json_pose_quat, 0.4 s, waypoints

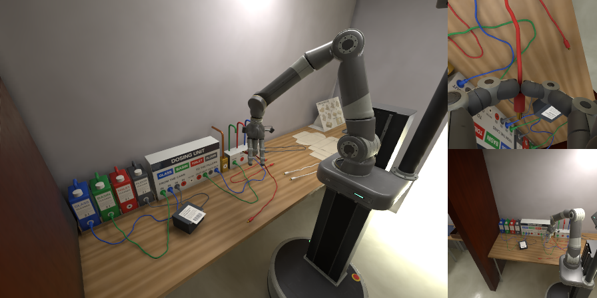R 267 -402 295, 11 1 -99, 52 85 7, 1, tips 0 -16 158, 30 115 165, 0 8 160, -30 115 164. Base. Camera 933 267 841, -51 -71 -48, -81 59 -1
{"arm": {"position": [0.267, -0.402, 0.295], "rotation": [0.051, 0.273, 0.960, 0.020], "gripper": 0.001, "thumb": [0.000, -0.016, 0.158], "index": [0.030, 0.115, 0.165], "middle": [0.000, 0.008, 0.160], "ring": [-0.030, 0.115, 0.164]}, "base": [0.000, 0.000, 0.000]}

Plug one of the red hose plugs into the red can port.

{"arm": {"position": [0.304, -0.422, 0.393], "rotation": [0.051, 0.347, 0.936, 0.017], "gripper": 0.000, "thumb": [0.000, -0.009, 0.154], "index": [0.030, 0.111, 0.167], "middle": [0.000, -0.003, 0.154], "ring": [-0.030, 0.112, 0.167]}}
